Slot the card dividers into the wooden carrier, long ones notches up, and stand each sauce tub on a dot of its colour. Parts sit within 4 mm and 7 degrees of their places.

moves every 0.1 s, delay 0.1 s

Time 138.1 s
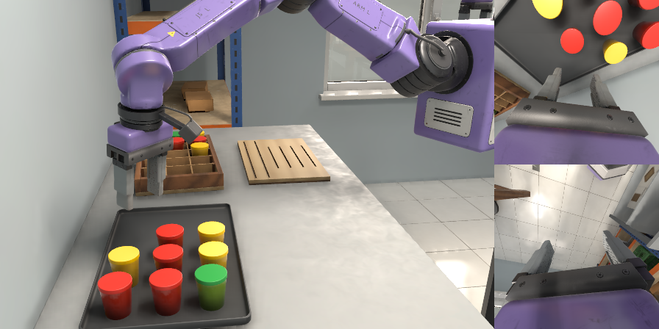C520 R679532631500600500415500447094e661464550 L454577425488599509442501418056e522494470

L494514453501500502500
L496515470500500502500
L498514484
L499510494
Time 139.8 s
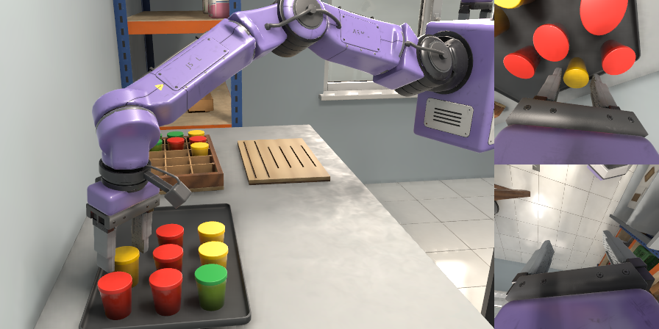C520 R678532631500600500415500447094e661464550 L451592407486599510442500418056e519510454

L500501500
L500500500500500500486
hold
hold
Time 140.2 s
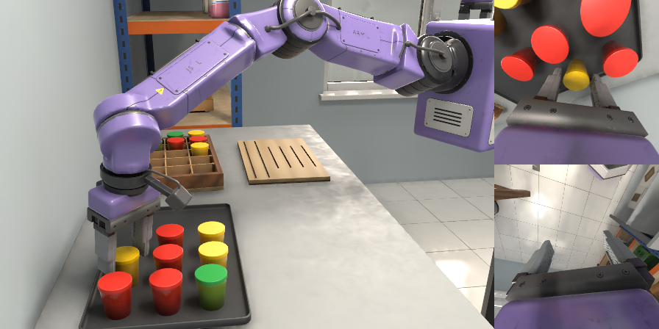C520 R678532631500600500415500447094e661464550 L451593407486598510442500418050e519510453

hold
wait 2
L500487500
L500473501e501489507
L500454503
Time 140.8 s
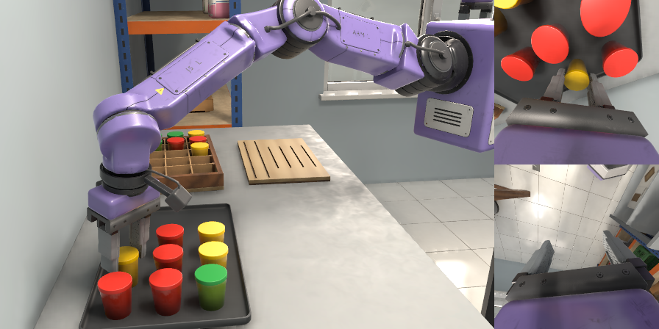C520 R678532631500600500415500447094e661464550 L451593407486599510442500418044e519510453

L500443508e504475516
L498446525e503471529
L496457545e502469541
L495475563e503470550
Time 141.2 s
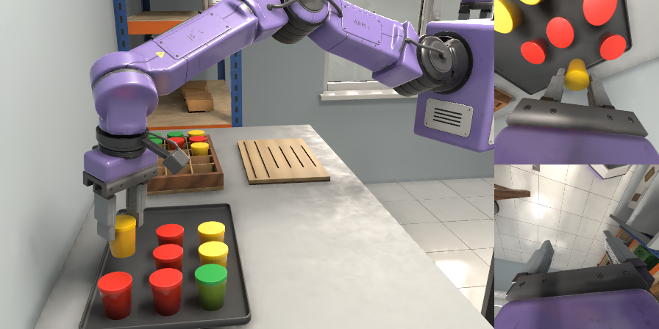C520 R678531631500600500415500447094e661464550 L451578409485598510442500418044e520503458

L493487573
L493495577
L493498578
L494500578
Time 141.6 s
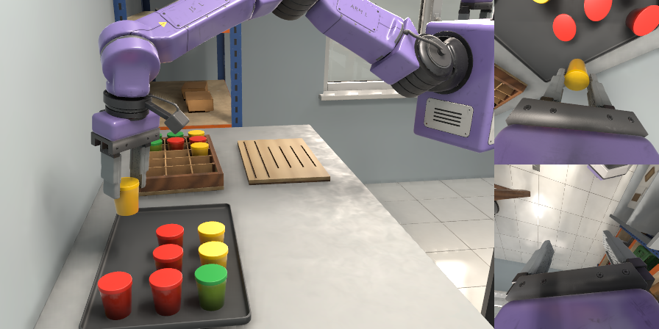C520 R678532631500600500415500447094e661464550 L449572429485598509442499418044e521494473

L494500578
L494500578
L493500578
L493500578e510498540
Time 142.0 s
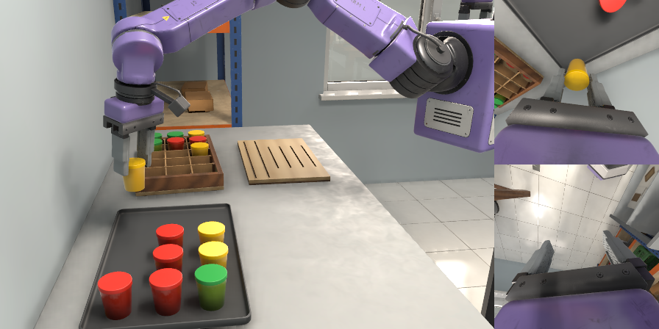C520 R678532631500600500415500447094e661464550 L447572450485598509442499418044e524490487

L493500577e509502540
L493500577
L493500577
L494500578
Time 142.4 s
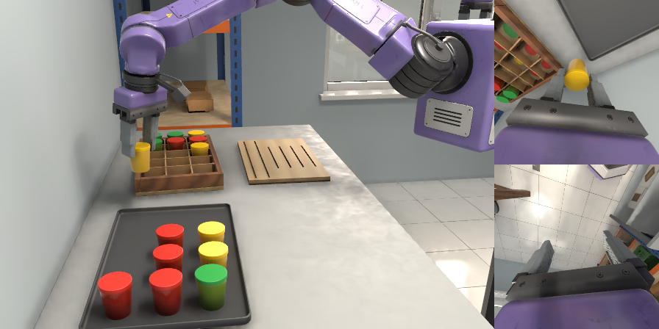C520 R678532631500600500415500447094e661464550 L445572476486599509442499418044e527490500

L494500578e508510532
L494499578e507512530
L493500577e505516528
L493501575e503517524
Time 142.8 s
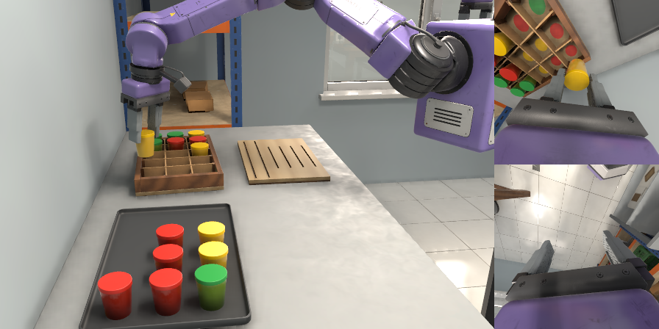C520 R678532631500600500415500447094e661464550 L443572500486599509442499418044e529492510

L494503571e501519521
L495506561e499519517
L496509550e498519514
L497512532501499500500
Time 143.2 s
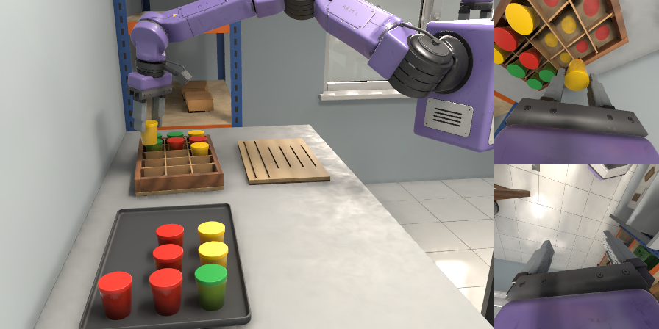C520 R678532631500600500415500447094e661464550 L441573523486599509442500418044e530498517

L499513518
L499510506
hold
L500502500
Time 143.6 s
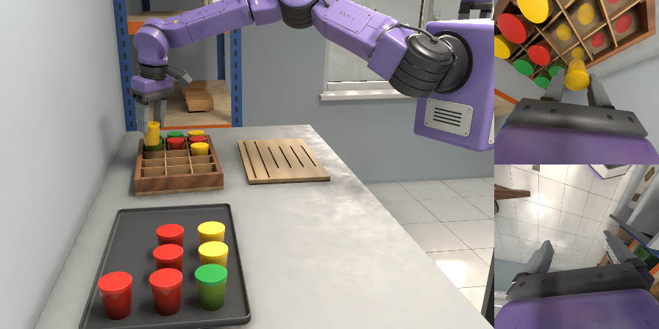C520 R678532631500600500415500447094e661464550 L440576531486599510443500418044e529502519

hold
hold
L501509500
L502518499500501500500
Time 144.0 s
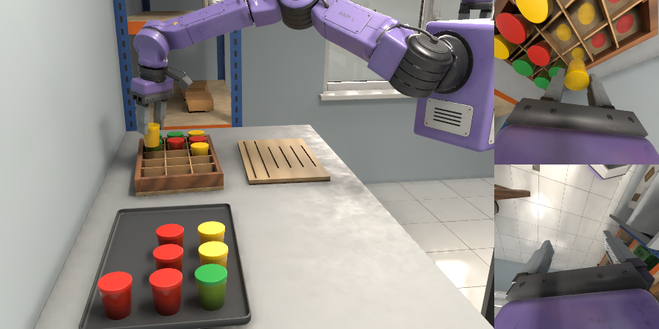C520 R678532631500600500415500447094e661464550 L440577531486598510443500418044e529502519

L502530499
L501535499
L500533500
L500528500
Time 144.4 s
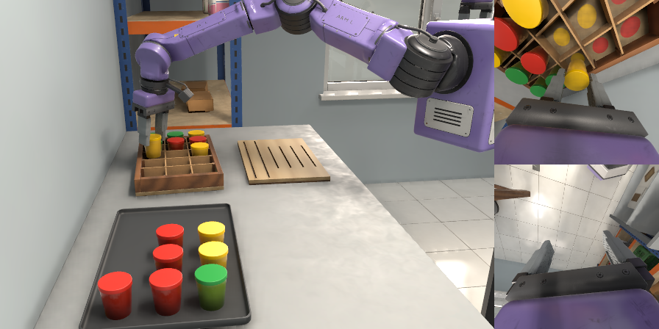C520 R678532631500600500415500447094e661464550 L440585531486599510442500418044e528505520

L501519500
L501511500500500501512
hold
L500502500
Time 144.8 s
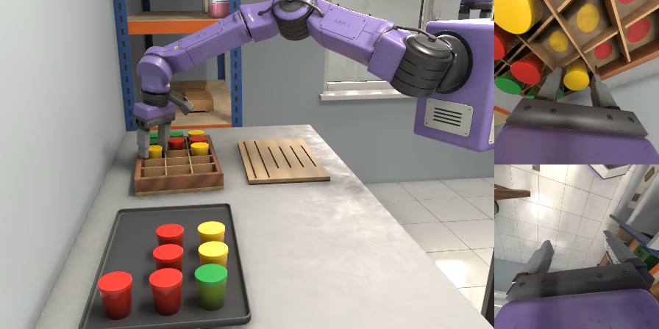C520 R678532631500600500415500447094e661464550 L440592531486598510442500418056e527508520

L500501500
hold
hold
hold
L500487500
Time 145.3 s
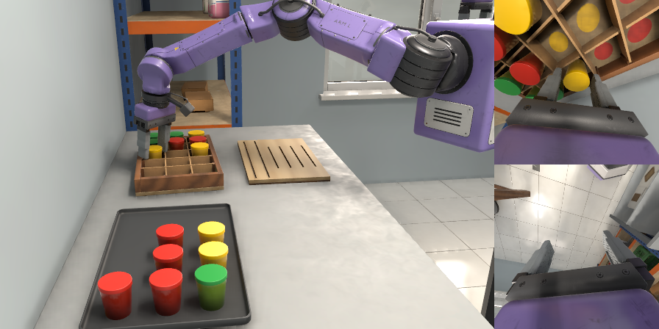C520 R678532631500600500415500447094e661464550 L440592531485598510442500418056e527508520

L501474497e505489501
L507464484499500499500e510477498
L515463467498500498500e513469495
L523472449e514464491
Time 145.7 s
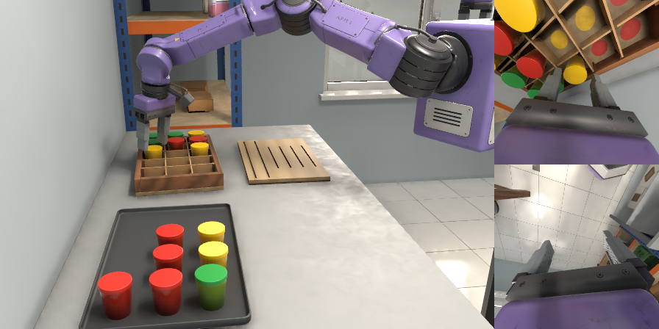C520 R678532631500600500415500447094e661464550 L441585529486599510442500418056e528506520

L527482436498500497500e513466489
L530492430498500497500e511470487
L531497427498500497500e507474485
L532500426498500496500e505478483
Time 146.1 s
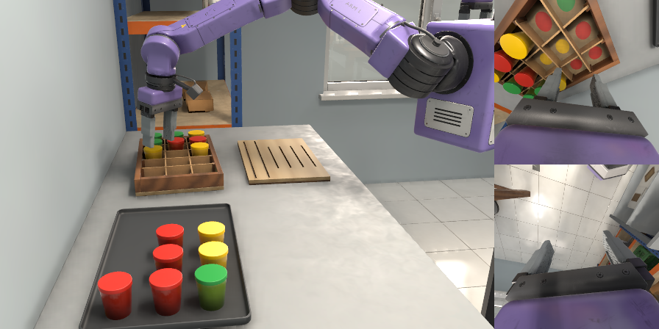C520 R679532631500600500415500447094e661464550 L449579510488599508442500418056e532495517

L532500425498500496500
L532501425497500496500
L532501426
L532501426497500497500e498488478
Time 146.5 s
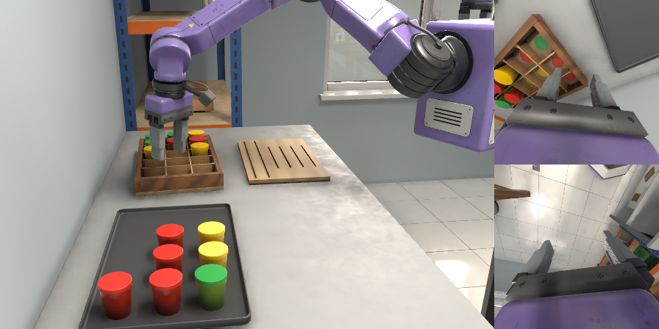C520 R679532631500600500415500447094e661464550 L458579487492599506442500418056e534488512

L532500426497500497500e497490477
L532500427497500496500e495493476
L532500427e493495474
L532500427498500497500
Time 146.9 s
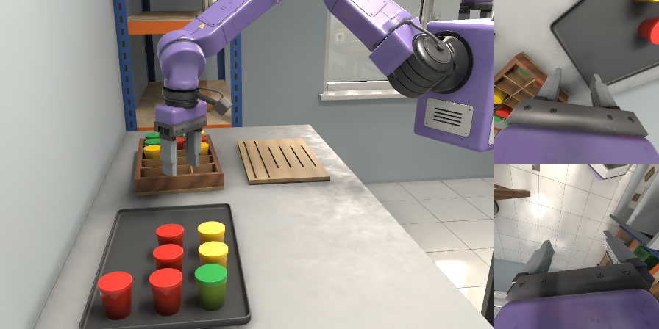C520 R679532631500600500415500447094e661464550 L468579465494600504442500418056e533484504

L532500427498500497500
L531501428498500497500
L529502432498500497500e490502469
L526506441498500497500
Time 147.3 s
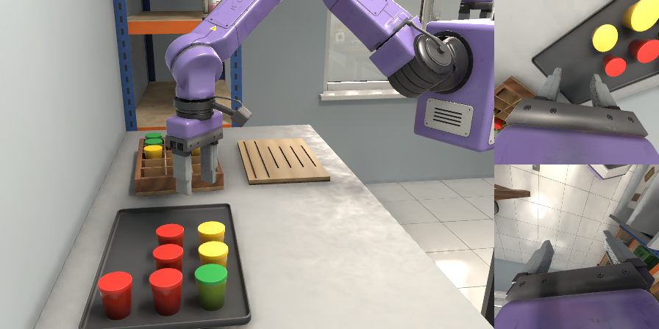C520 R679532631500600500415500447094e661464550 L477579442497600502442500419056e531483494

L521510452
L513513469498500498500
L507513483
L503510493
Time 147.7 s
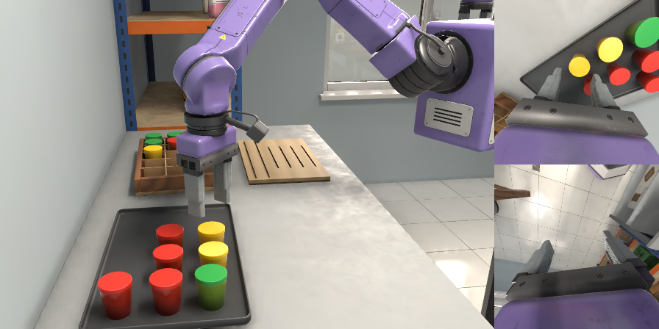C520 R678532631500600500415500447094e661464550 L484582428500600501442501419056e528484486

hold
hold
hold
hold
L500508500
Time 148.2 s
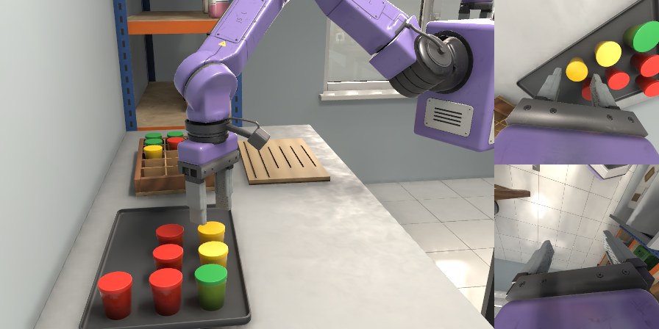C520 R679532631500600500415500447094e661464550 L484584427500600500442500419056e526486485

L500516500500500501500
L500523499
L500525499
L500521500
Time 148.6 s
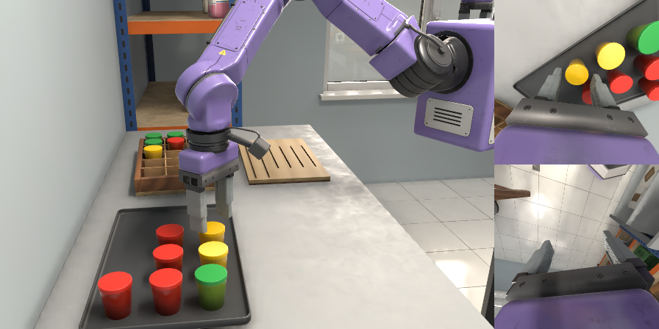C520 R678532631500600500415500447094e661464550 L484589427500600500442500419056e525487484

L500515500
L500509500
L500504500
hold
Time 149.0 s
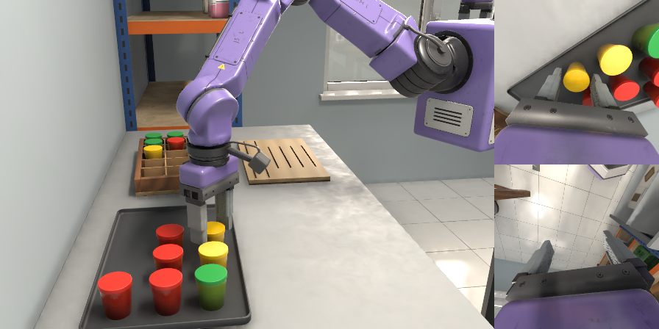C520 R678532631500600500415500447094e661464550 L484594427500600500442500419056e524489482

L500500500500500500486
hold
hold
hold
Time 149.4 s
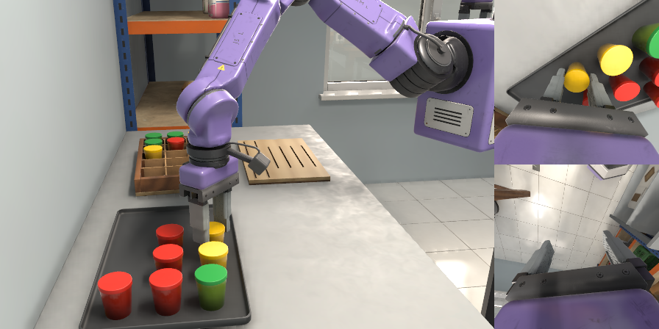C520 R678532631500600500415500447094e661464550 L484594427500600500442500419044e524489482

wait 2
L500488500e503497507
L500474500
L500455502
L499443507
L494446524
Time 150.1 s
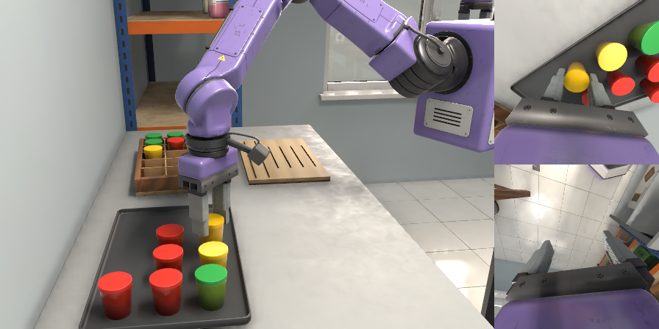C520 R678532631500600500415500447094e661464550 L484590427500600500442500419044e525487484

L489457542e520484534
L484473558e517491540
L481486568e515497542
L480495573e514500540
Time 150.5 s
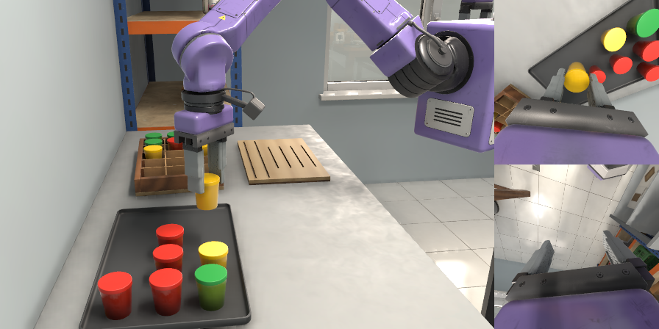C520 R679531631500600500415500447094e661464550 L481573436499600500442499419044e532481493

L481499574e514503537
L481500574e513504535
L481500574e512506532
L480500574e511507530
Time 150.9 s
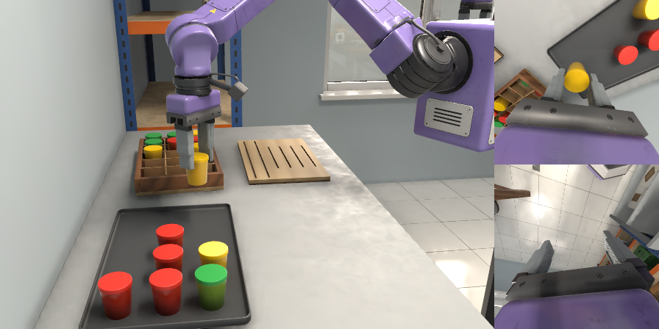C520 R678532631500600500415500447094e661464550 L475572459500600499442499419044e536482505

L480500574e510509527
L480500574e508510525
L481500574e507512523
L481500574e504513521
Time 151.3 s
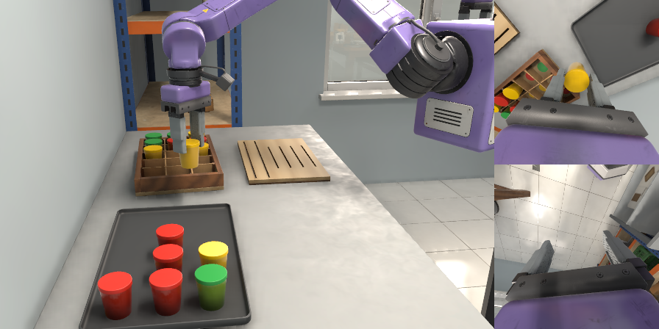C520 R678532631500600500415500447094e661464550 L469572481500600499442499419044e539484514

L481500575e502515519
L480500574e499516517
L480500574e496518515
L481501572e493520513
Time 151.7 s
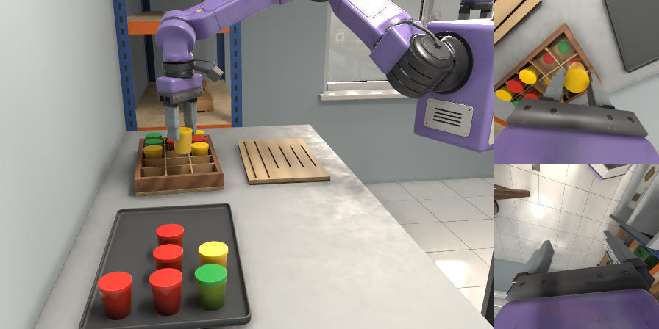C520 R678532631500600500415500447094e661464550 L463572504500600499442499419044e540489521

L482502568e491522510
L485506558e490522508
L488510546
L492513530
